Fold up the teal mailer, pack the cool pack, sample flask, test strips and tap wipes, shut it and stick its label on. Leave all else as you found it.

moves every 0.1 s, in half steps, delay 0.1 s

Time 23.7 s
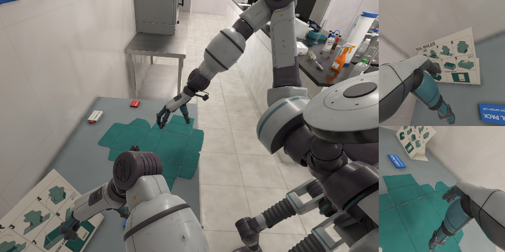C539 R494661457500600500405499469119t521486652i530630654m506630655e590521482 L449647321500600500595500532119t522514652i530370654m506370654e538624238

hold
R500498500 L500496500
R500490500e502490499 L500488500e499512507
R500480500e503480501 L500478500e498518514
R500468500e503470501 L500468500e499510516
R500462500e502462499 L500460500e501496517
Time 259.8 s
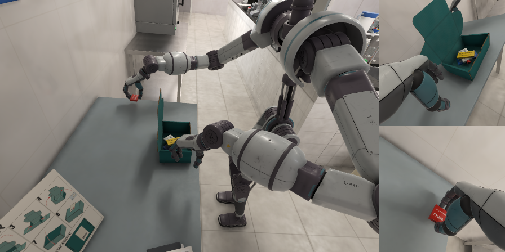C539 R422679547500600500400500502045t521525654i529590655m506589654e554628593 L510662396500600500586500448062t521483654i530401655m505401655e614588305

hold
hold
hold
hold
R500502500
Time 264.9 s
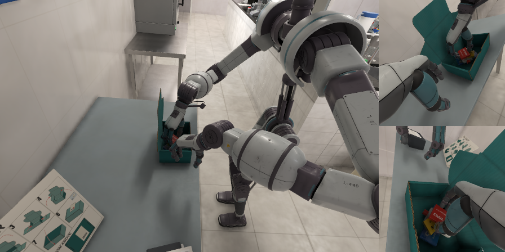C539 R494681450501600500437501422045t522525654i529590655m506589654e557643573 L510662396500600500586500448062t521483654i530401655m505401655e614588305

hold
Rt500509498i500494499
Rt500503500i500498500m500499500
Rt500499500i500501500m500501500
hold
Ri500501500m500501500
Rt500499500i500501500m500501500
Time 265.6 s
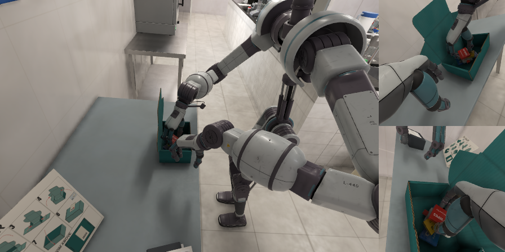C539 R494681450501600500437500422049t521522654i530592655m506591654e557643573 L510662396500600500586500448062t521483654i530401655m505401655e614588305

Rt500497500i500503500m500503500
Rt500494500i500507500m500507500
Rt500491500i500509500m500509500
Rt500491500i500509500m500512500
Rt500491500i500509500m500514500
Rt500490500i500510500m500515500
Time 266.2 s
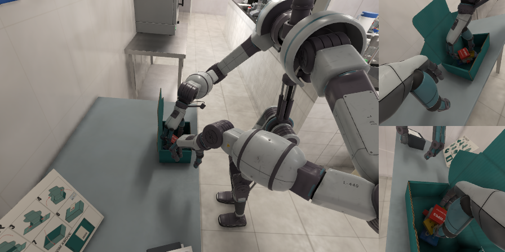C539 R494681450501600500437500422067t521514654i530602655m506601654e557643573 L510662396500600500586500448062t521483654i530401655m505401655e614588305

Rm500512499
Rm500508499
hold
Rm500501500
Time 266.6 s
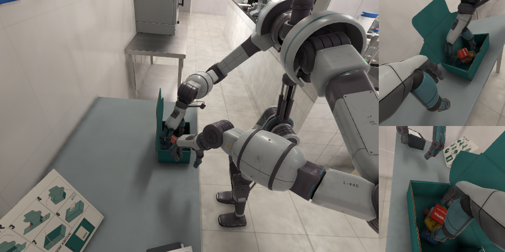C539 R494681450501600500437500422089t521504654i530611655m506617654e557643573 L510662396500600500586500448062t521483654i530401655m505401655e614588305

Rm500499500
Rm500497501
R500494500m500497501
R504468502t500501500m500496501
R508438502m500497500e480482506
R514422502e474480507
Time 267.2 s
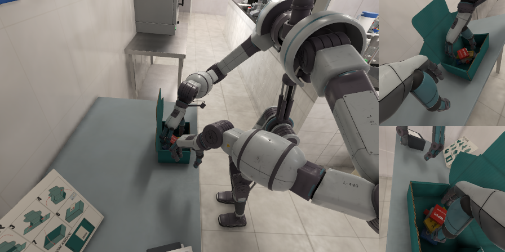C539 R494679450501600500437500422089t521504654i530612655m506614655e556643574 L510662396500600500586500448062t521483654i530401655m505401655e614588305

R520420500m500499500e476482505
R532428501m500499500
R536432501
R526460501
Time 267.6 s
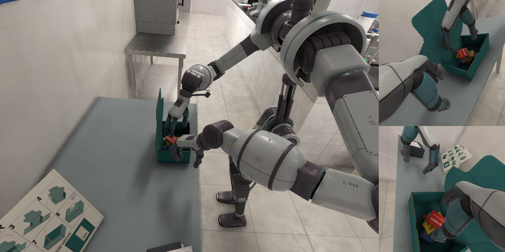C539 R499663450500600500437500422087t521504654i530612655m506612655e552639575 L510662396500600500586500448062t521483654i530401655m505401655e614588305

R510484500
hold
R500500500500500500500
R500502500
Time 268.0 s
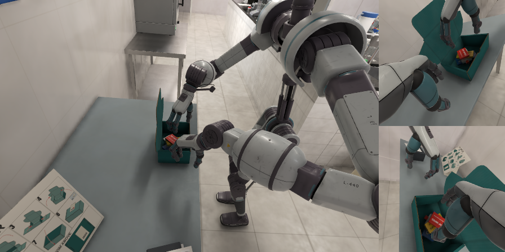C539 R502658450500600500437500422087t521504654i530612655m506612655e551639575 L510662397500600500586500448062t521483654i530401655m505401655e614588305

hold
B499500500
B492504502
B479510505
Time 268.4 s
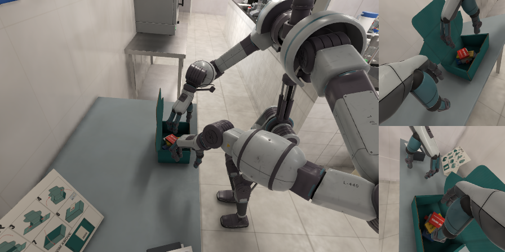C539 R502658451500600500437500423087t521504654i530612655m506612655e551639575 L510662397500600500586500448062t521483654i530401655m505401655e614588305

B464516508
B453521510
B447524512
B447524512
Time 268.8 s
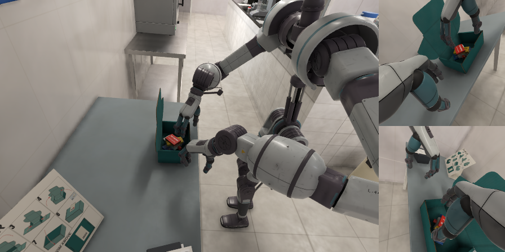C539 R514658443501600500438500421087t521504654i530612655m506612655e562639568 L523662389501600500587500450062t521483654i530401655m505401655e630588299

B454521511
B465516508
B480509505
hold
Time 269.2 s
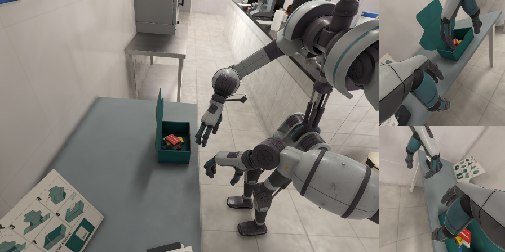C539 R537657430500600500441500419087t521504654i530612655m506612655e578639557 L547662376499600501588501453062t521483654i530401655m505401655e655588290

hold
hold
hold
hold
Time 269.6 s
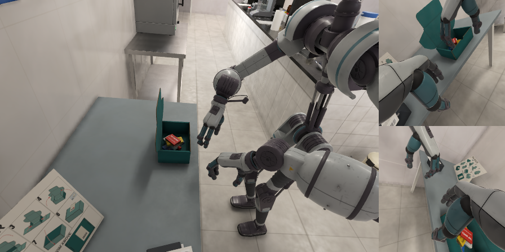C539 R537658429500600500441500419087t521504654i530612655m506612655e580639556 L547662376500600500588500453062t521483654i530401655m505401655e657588290

hold
hold
hold
hold
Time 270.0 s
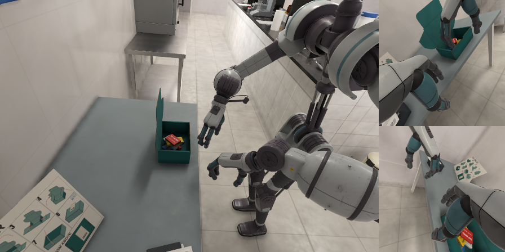C539 R538658429500600500441500419087t521504654i530612655m506612655e580639556 L548662375500600500588500453062t521483654i530401655m505401655e657588290

hold
hold
Lt501503500i499496501m500504498
Lt500511501i496487502m501521488
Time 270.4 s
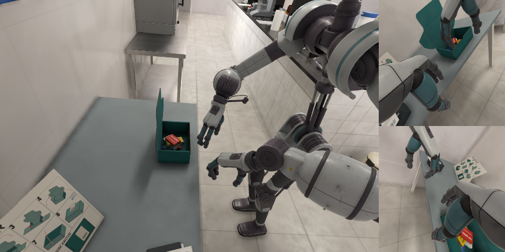C539 R537658429500600500441500419087t521504654i530612655m506612655e580639556 L548662376500600500588500453062t521483654i530401655m505401655e657588290

Lt500522500i494481500m502538467
Lt500523499i493477497m502537448
Lt500518497i495483496m503520456
hold
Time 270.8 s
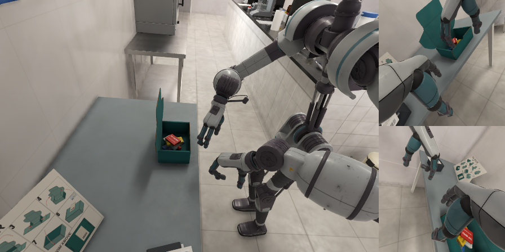C539 R537658429500600500441500419087t521504654i530612655m506612655e580639556 L548662376500600500588500453074t521504654i524379655m508440618e657588290

Li499498499m500501491
hold
hold
hold
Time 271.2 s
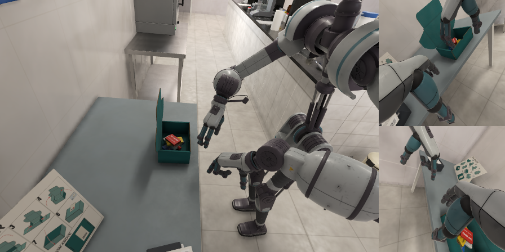C539 R537658429500600500441500419087t521504654i530612655m506612655e580639556 L548662376500600500588500453084t521513652i521371652m508446593e657588290

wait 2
Rt500497500i498504500m500487497
Rt500490500i496511500m500467484
Rt500485499i493514499m502449457
Rt500486498i494511498m502462451
